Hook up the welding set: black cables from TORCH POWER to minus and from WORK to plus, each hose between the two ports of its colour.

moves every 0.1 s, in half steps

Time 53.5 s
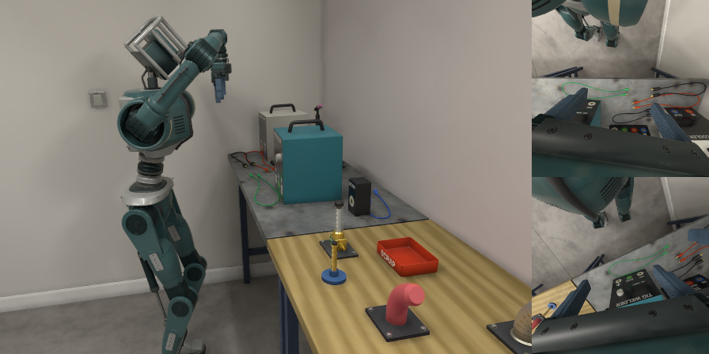C517 R453540659500600499503501600110e448499585 L446551711500600500502500600110e398506768

hold
R506500495
R515500486500500498500
R531498469500500496500
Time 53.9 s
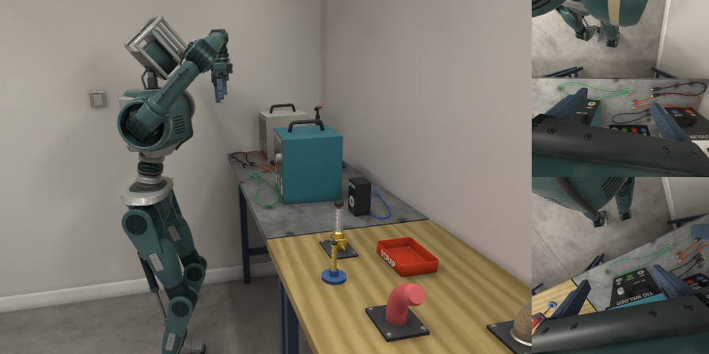C517 R455540657501600499503501600110e448499584 L446551711500600500502500600110e398506768

R549496451499500494500
R564496435501500492500
R573498426501500490500
R577496424499500490500e496516444
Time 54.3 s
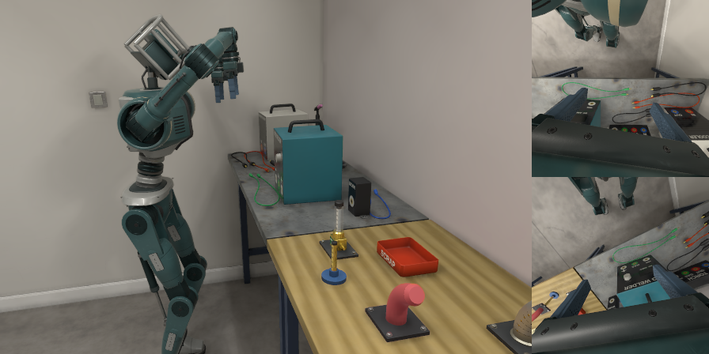C517 R470540643507600500503500600110e449503573 L446551711501600500502500600110e398506768

R579496424499500490500e495516450
R577496424499500490500e495518452
R577496424499500490500e496520456
R579494424499500490500e496520460
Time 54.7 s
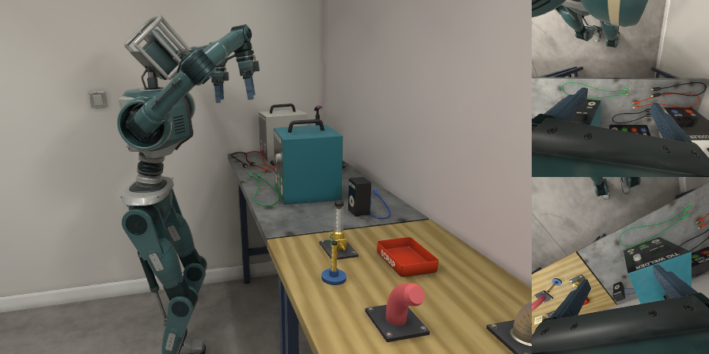C517 R487539626514599500502500600110e448507563 L446551711501600500502500600110e398506768

R579496424499500488500e496520464
R577496424499500488500e495518468
R577496424499500490500
R577494424501500490500
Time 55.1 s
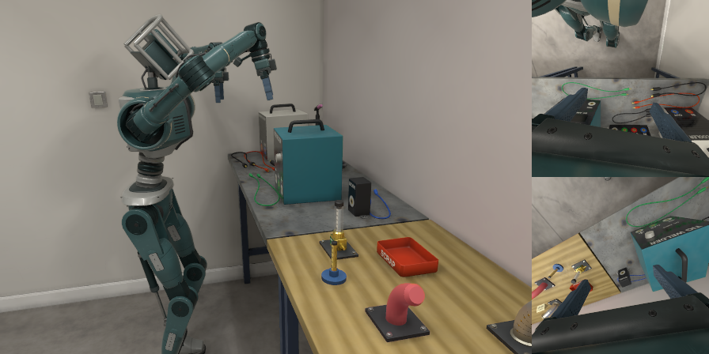C517 R503538610521598499502500600110e447511556 L446551711501600500502500600110e398506768

R579496422501500490500
R579496424499500488500
R579496424499500488500
R573494428499500490500
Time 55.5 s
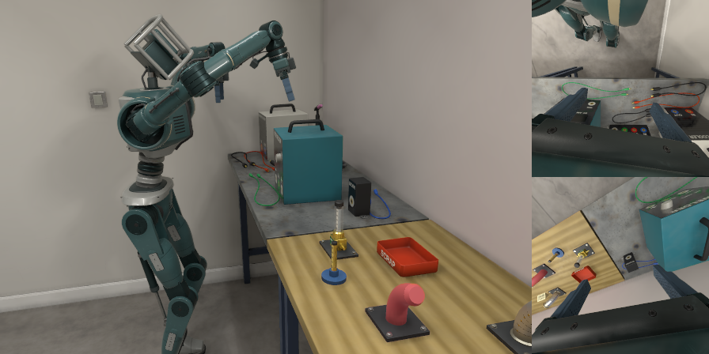C517 R520537593528596500502500600110e448515554 L446551711501600500502500600110e398506768

R566496435499500490500
R557496446499500492500
R546496457499500492500
R533498469
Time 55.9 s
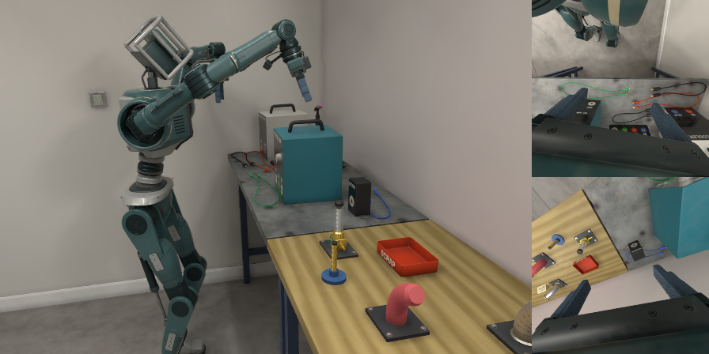C517 R532536582533594500502500600110e451517555 L446551711501600500502500600110e398505768

R520498480500500496500
R511498491
hold
hold
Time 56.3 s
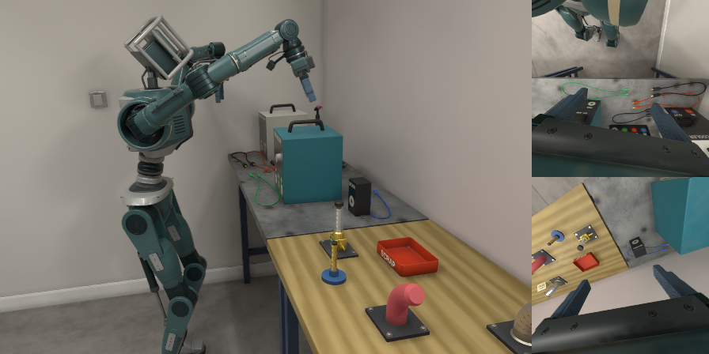C517 R534536580534594500502500600110e451517556 L446551711501600500502500600110e398505768

hold
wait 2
R500500502502500500500
R503500510508502497500e496496496
R506500521516504496500e496498496
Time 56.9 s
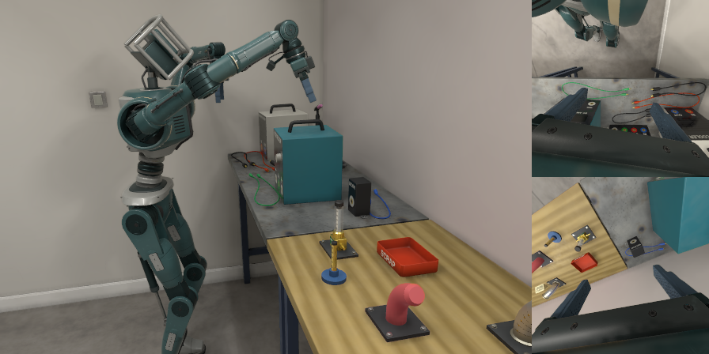C517 R534536581535594503503496600110e451517556 L446551711500600500502500600110e398505768

R509500533523506494500e497504492
R510498543531508493500e495508486
R509494551539512492500e494508482
R508488561550514493500e492510479
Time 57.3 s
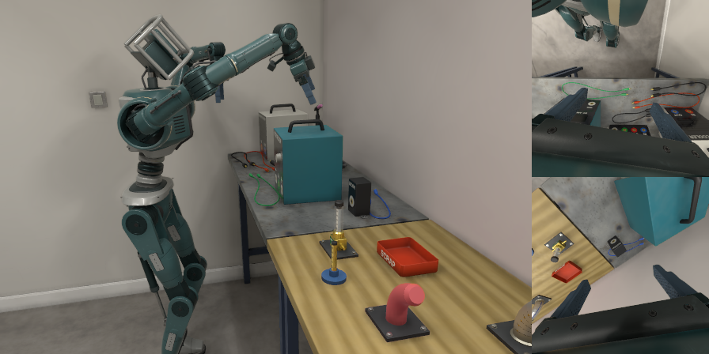C517 R536535591541588523509471595110e450518554 L446551711500600500502500600110e398506768

R505480570560516496500e492512477
R501468574568520501500e492514477
R497456575577522506500e491516475
R493442573586524514500e489518471
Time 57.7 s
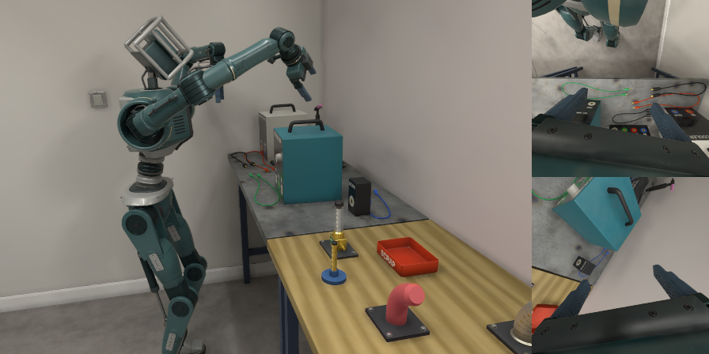C517 R536528607546567558524427564110e448521549 L446551711500600500502500600110e398506768

R488428565593524521500e487520469
R485414554598524530500e485520469
R484404538604524540500e483522468
R486398518609522549500e481522468
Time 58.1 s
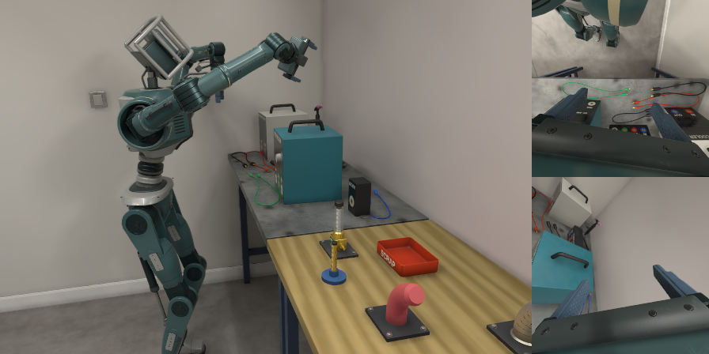C517 R533509618549524584552415494110e445525542 L446551711501600500502500600110e398505768

R487398493614518557500e479524466
R493400471617516565500e479524468
R499412448620512572500e477526468
R505430429622506576500e471526467
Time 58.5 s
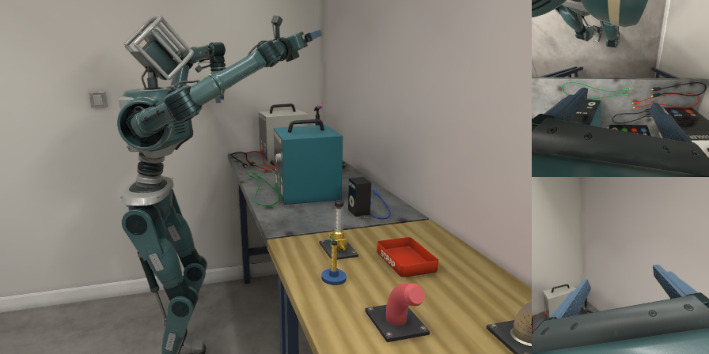C517 R532488610560477577576484437110e440530535 L446551711500600500502500600110e398506768

R514454414620504578500e473522471
R519482404621502582500
R520510400621500580500
R518538402618502579500
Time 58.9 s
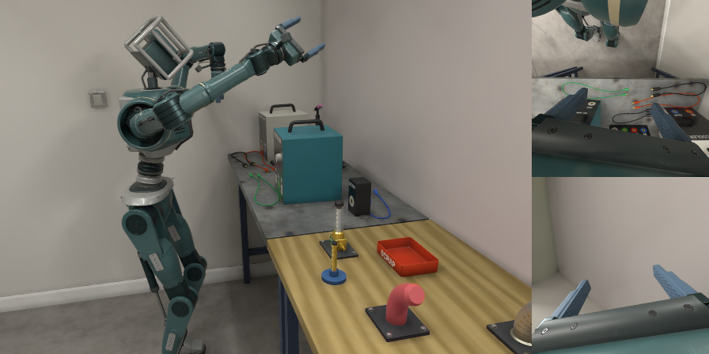C517 R536486590581464545554577466110e433534528 L446551711501600500502500600110e398506768

R515564410614504579500
R506588421610506577500e468520477
R495606432604510574500e468518479
R484616445596514573500e468516481
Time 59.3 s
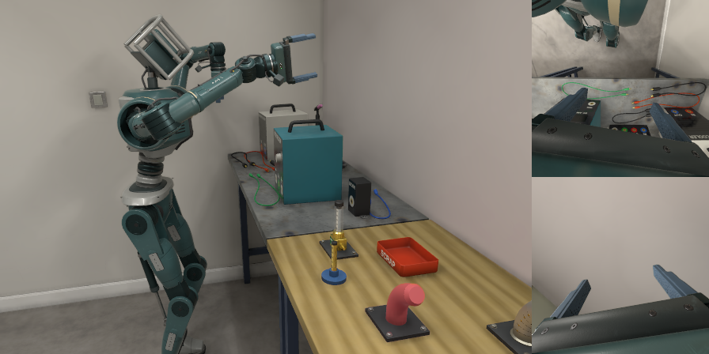C517 R536506573598491519501592539110e426540523 L446551711500600500502500600110e398506768

R472622459590516571500e468512483
R459624472579520566500
R450618481569522563500
R442612488560522560500
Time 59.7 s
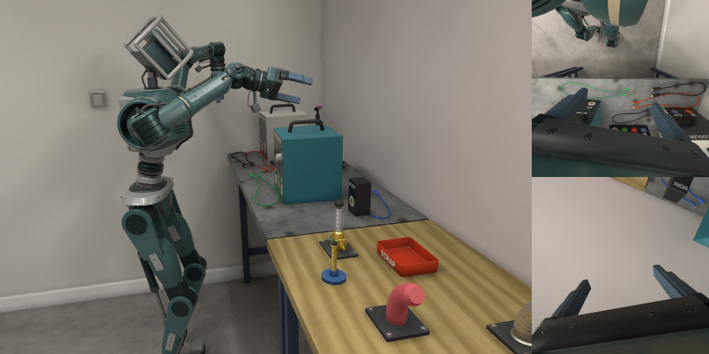C517 R526532567594532510475549584110e420543520 L446551711500600500502500600110e398505768

R437600494552522555500
R436586498543522548500
R440574502534520543500
R444560502526518538500
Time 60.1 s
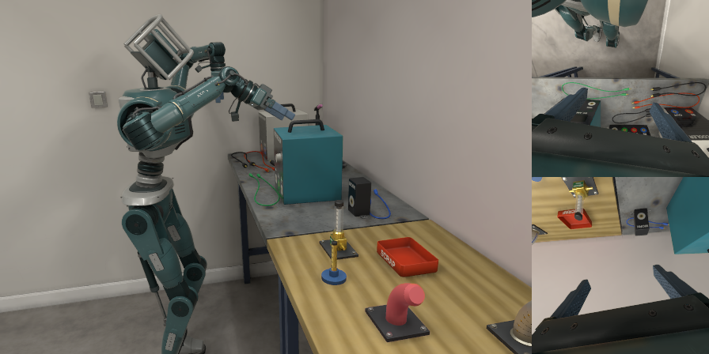C517 R513550567580559509479513597110e415545518 L446551711500600500502500600110e398505768

R452548501519516530500
R462536502514512523500
R474524503510508517500
R486512501505504510500
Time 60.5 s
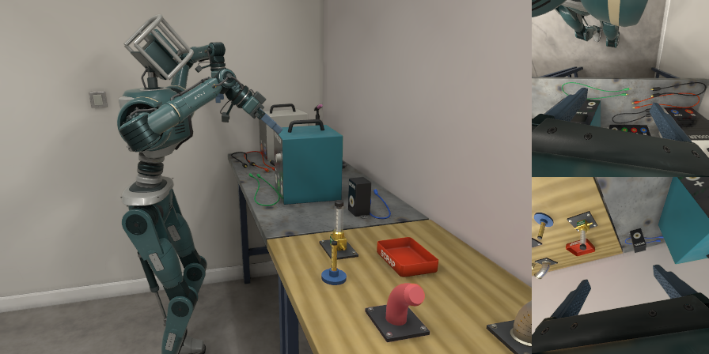C517 R505557567571570509487500599110e413546517 L446551711500600500502500600110e398505768

hold
hold
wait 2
R500500500 L502500496496498500500
L503498492490494499500
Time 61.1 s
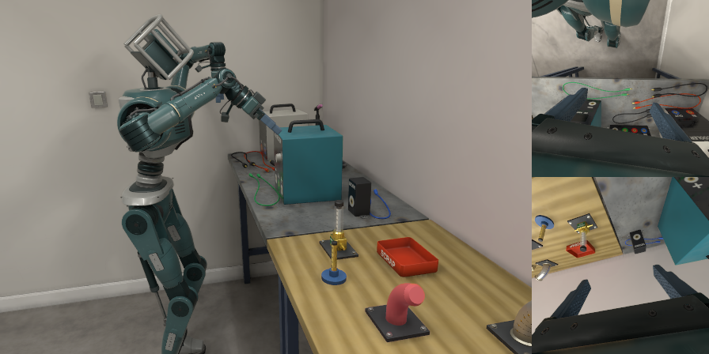C517 R505557567570571509487500599110e413546517 L446551710500600498501502600110e398506768

L505496485484488498500e491510507
L506492481478484498500e485510508
L508488475472480499500e485516512
L511484471464476498500e483522516
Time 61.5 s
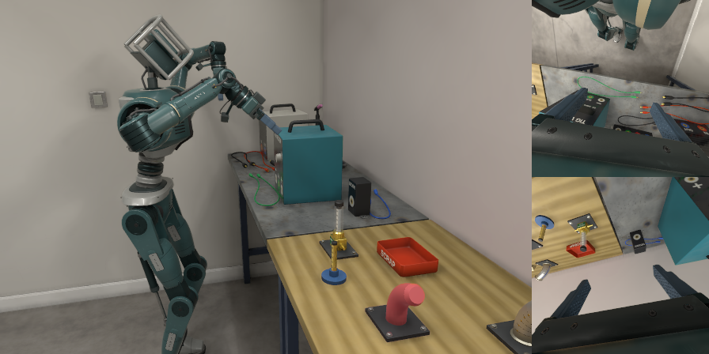C517 R505557567570571509487500599110e413546517 L448549705503598480488520597110e396508770

L517476466458472498500e482526518
L520466462450468501500e484532520
L524454461444464504500e482538522
L528440463436462504500e482542522
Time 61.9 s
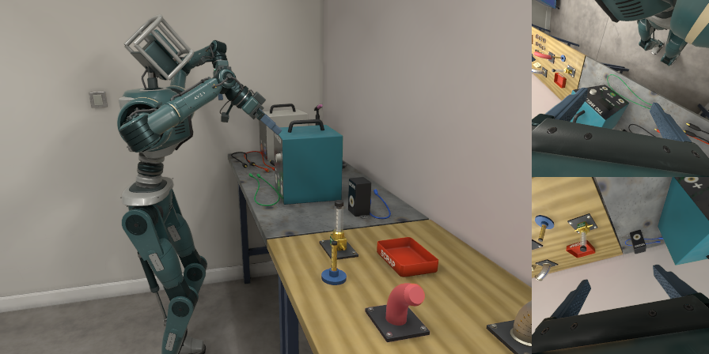C517 R505557567570571509487500599110e413546517 L452540697512583446465554577110e392515774

L533428467431460509500e484546524
L540412476423458514500e488550523
L545400487417460518500e492554523
L549390503412462523500e498558522
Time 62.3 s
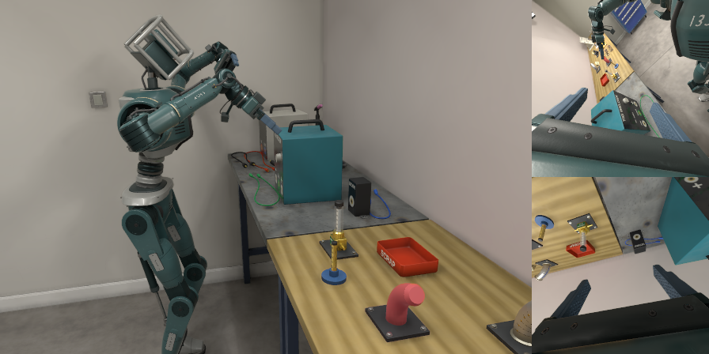C517 R505557567570571509487500599110e413546517 L461521693526543414441578521110e389525778

L552382521406464529500e504562522
L556378541403468538500e512562519
L564382562398474542500e520564516
L572394581394480549500e527564513
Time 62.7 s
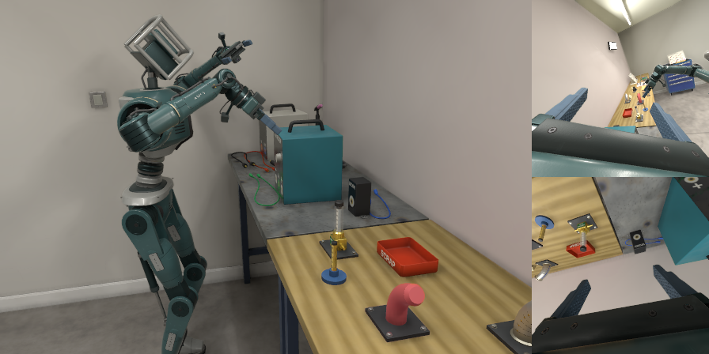C517 R505557567570571509487500599110e413546517 L474495703543485411424547456110e391538782

L582410594393486555500e535560511
L591432601391492559500e545552508
L600458601392498563500e552548501
Re500500502 L612486591392504567500e560542498
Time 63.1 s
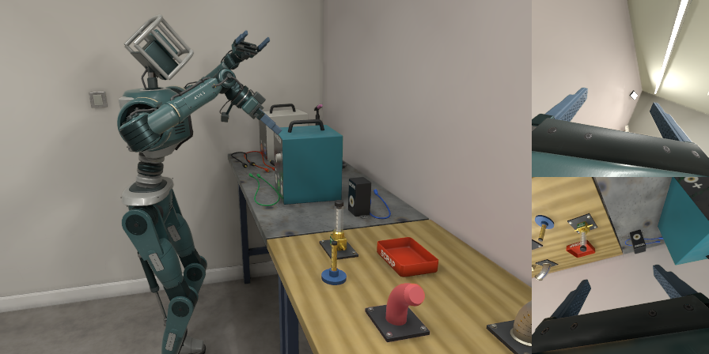C517 R505557568570571509487500599110e413546517 L494483724563449442423465447110e400550784

Re500500502 L620516574396510569500e568534493
L624542550401512572500
L623568524405512578500e575514484
Re500498502 L614586493413512579500e574500479
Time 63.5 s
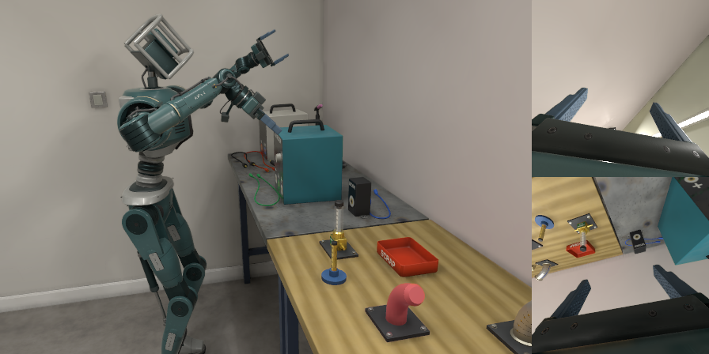C517 R505557568570571509487500599110e413546517 L520493733587460471458409501110e415555781

L603602468420510582500e576490476
Re500498502 L585610447428506584500e571478471
L564612435436500585500e567466467
L538608440442490582500e557456468
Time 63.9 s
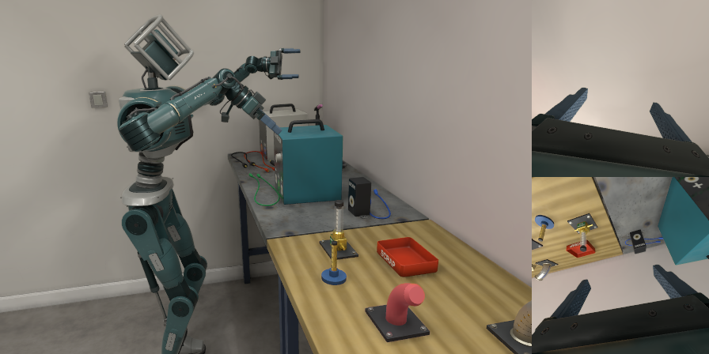C517 R505557567570571509487500599110e413546517 L537516721597506478516415551110e431551775

L516596454447478578500e545444469
L499580474453466569500e535440470
L487558495458456559500e525444473
L479540514462448546500e516446476
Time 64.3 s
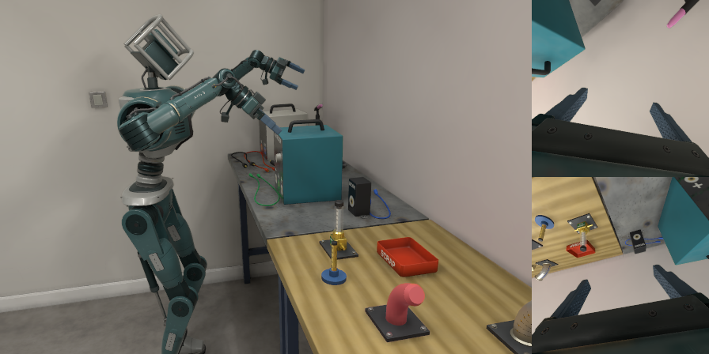C517 R505557567570571509487500599110e413545517 L537532716588547495530452582110e439539769

L473524529466444538500e506444479
L470512537469442529500e500448482
L466502544472440521500e496452484
L464496546475438515500e494456484
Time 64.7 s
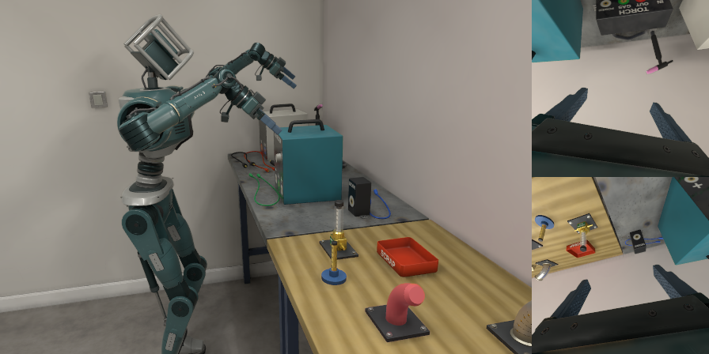C517 R505557567570571509487500599110e413545517 L530534725575564518497476597110e439528765

L462490544479440508500e492456485
L460484544482440506500e489460487
L458480544484444504500e489462487
L458480540486446499500e487464487
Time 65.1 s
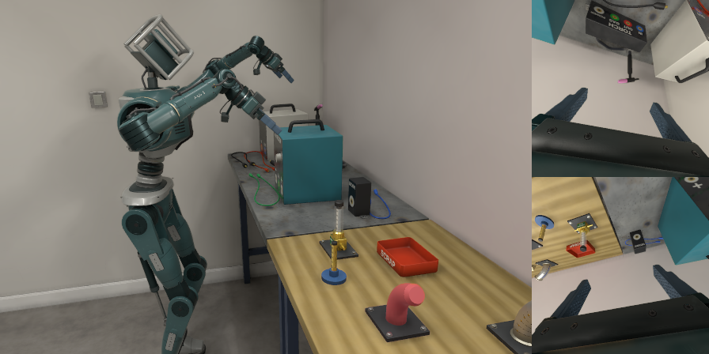C517 R505557567570571509487500599110e413545517 L521530735560570539456488589110e437519762

L460480538490448497500e485468489
L461480534492452497500e487470489
L463480530494458497500e487474491
L464480526493462495500e487478493
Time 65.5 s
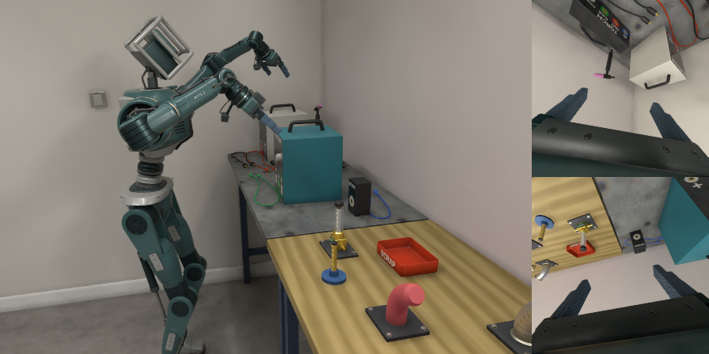C517 R505557567570571509487500599110e413545517 L513526742546571553428495570110e434513760

L468482523495468494500e487482493
L474484519498474496500e489486495
L479488514498478496500e493488495
L485492510498484496500e494490497
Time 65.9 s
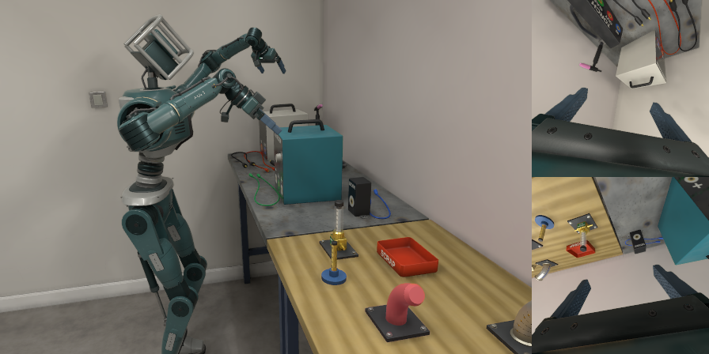C517 R505557567570571509487500599110e413545517 L508523745538571559416500555110e432509759

L489494507500490498500
L494496505500494500500
hold
hold
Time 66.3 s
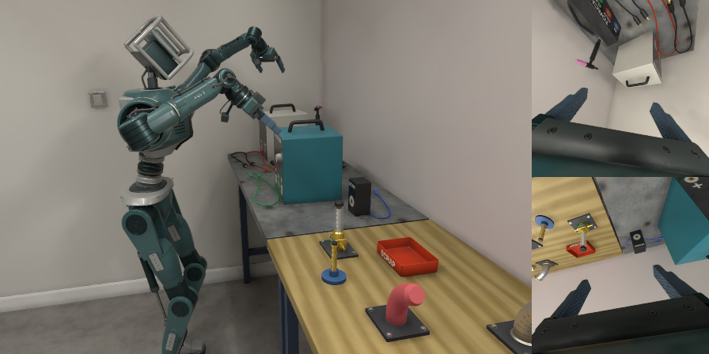C517 R505557567570571509487500599110e413545517 L506522746536571560414500552110e431508759

hold
hold
R500508500e502510500 L500508500e500508500
R500522500e502524500 L500522500e500522500
R500538500e500538500 L500538500e500536502
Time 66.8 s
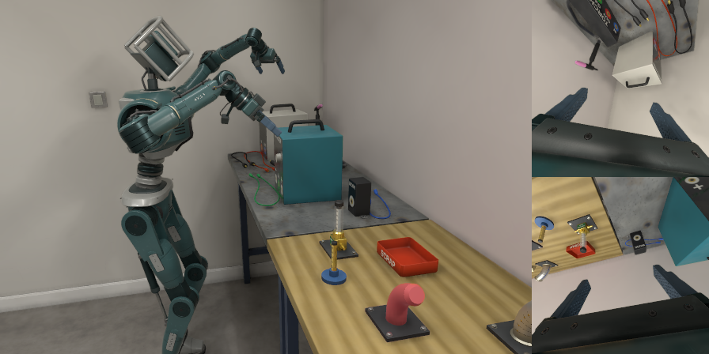C517 R505559568570571509487500599110e413548517 L506524746536571560414500552110e431511759

R500548500e498542498 L500548500e500544504
R500548500e498542498 L500548500e500544502
R500544500e500542500 L500544500e498542500
R500540500e500542500 L500542500e498542500
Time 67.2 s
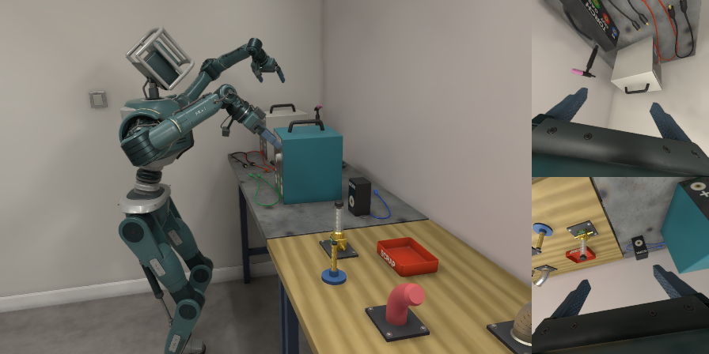C517 R505570568570571509487500599110e412557517 L506535746536571560414500552110e431520759

R500542500e500542500 L500542498e500542500
R500542500e500542500 L500542500e500542500
R500540500e500542500 L500540500e500542500
R500530500e504538502 L500530500e500538496
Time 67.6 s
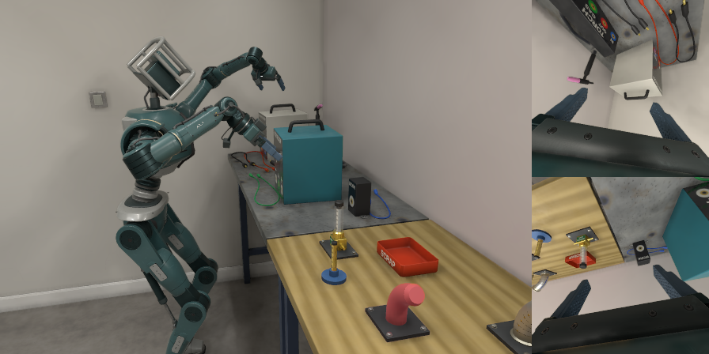C517 R505579567570571509487500599110e412566517 L506544746537571560414500552110e431529759

R500516500e504526502 L500516500e500524496
hold
hold
hold
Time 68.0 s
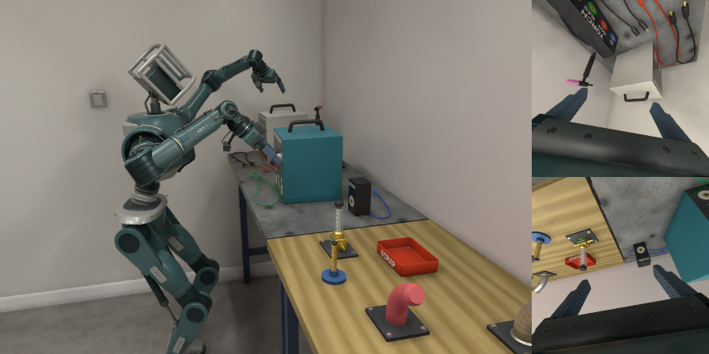C517 R505580568570570509487500599110e413570517 L506546746537571560414500552110e431532759

hold
L500512502500496500460
L501524506498492500460e498498500
L499544514496484502460e498498500
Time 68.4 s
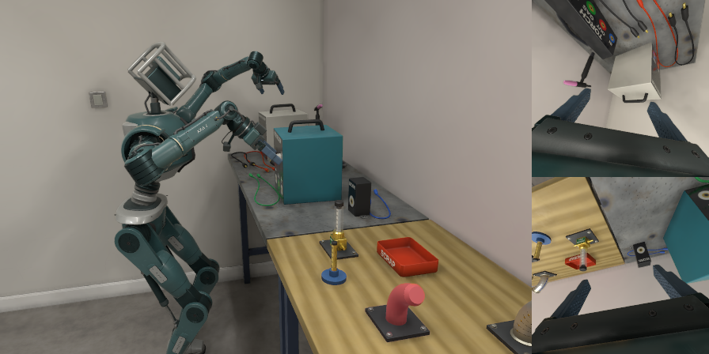C517 R505581567570571509487500599110e413570517 L506548747535571561413500549096e431532759

L500562518494478503460e506510503
L500580522492472503460e515522507
L500592524490466503460
L499596526490464503464
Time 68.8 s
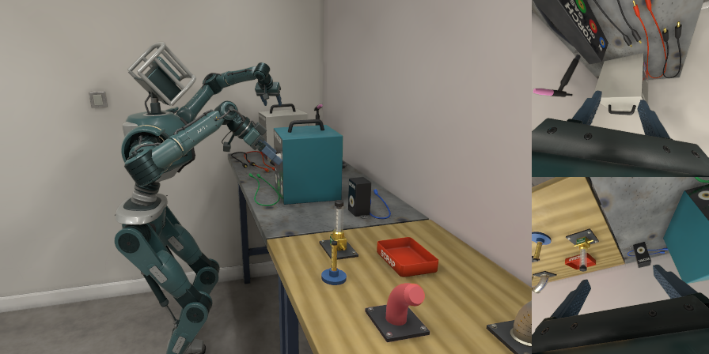C517 R505581567570571509487500599110e413570517 L506564751521575563405501531060e434536760

L499596526490464503500
L498594524490464503500e521532506
L500594524490466501500e519530506
L500594524490466499500e519534506
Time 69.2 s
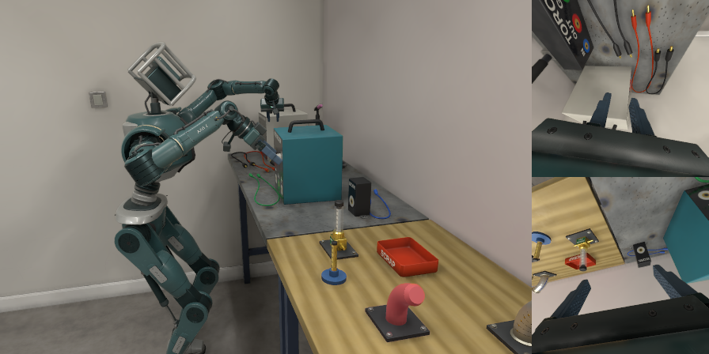C517 R505581567570571509487500599110e413570517 L506585757503580560400500504033e438543762

L500596524490464499500
L500594524490464499500
L500592522490466499500
L500594522490466497500
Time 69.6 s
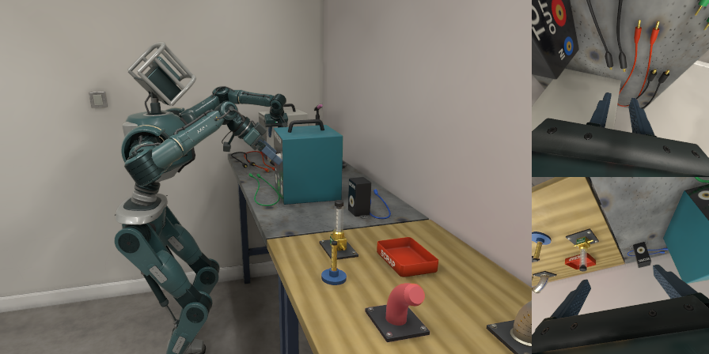C517 R505581567570571509487500599110e413570517 L506606762488584553403500478033e443552763

L502592522490468497500
L502582520492472497500
L502574518494476497500
L500562516496484498500
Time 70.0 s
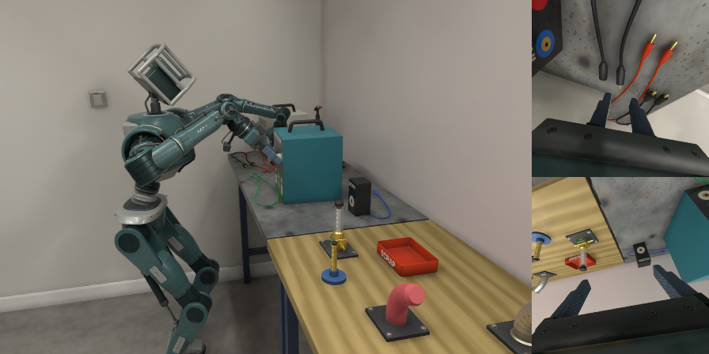C517 R505581567570571509487500599110e413570517 L506625767479588544410500457033e446561763

L497550512498492498500
L497536508500496498500
L496522504
L498510502
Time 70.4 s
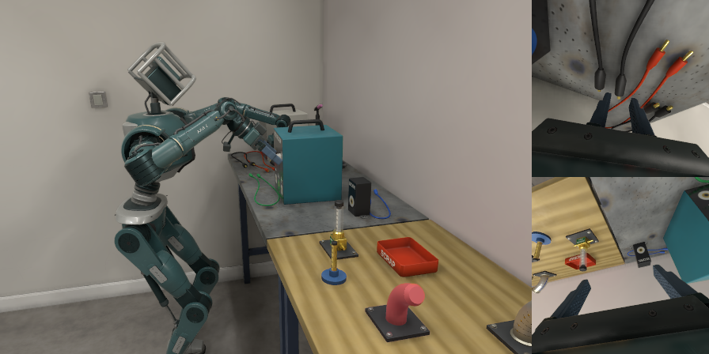C517 R505581567570571509487500599110e413570517 L506633769478588542412501453033e446565764

hold
hold
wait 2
L502500500502498502500
L502504502507494505500
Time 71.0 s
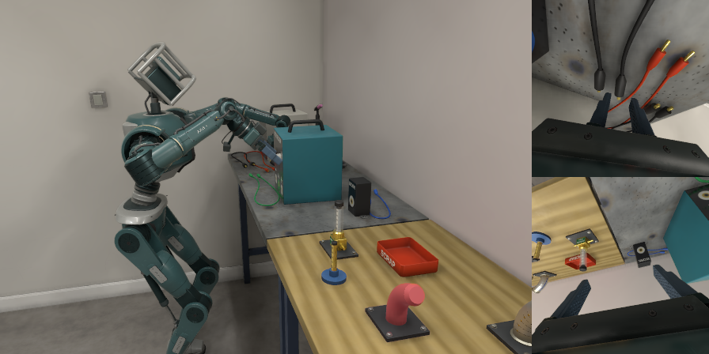C517 R505581568570571509487500599110e413570517 L506633769478588542412501453033e447565763

L504510502513490509500e529500471
L504516504517488510500
L501524506515490509500
L497532510509494505500
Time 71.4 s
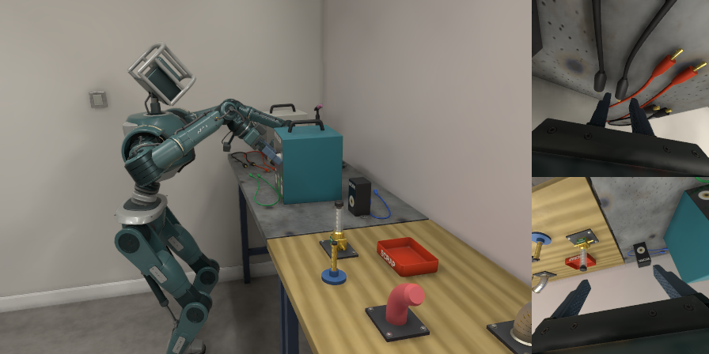C517 R505581567570571509487500599110e413570517 L506637769469581549416500446033e453567757

L495534511504496502500
L493534511
L495526507
L497516506
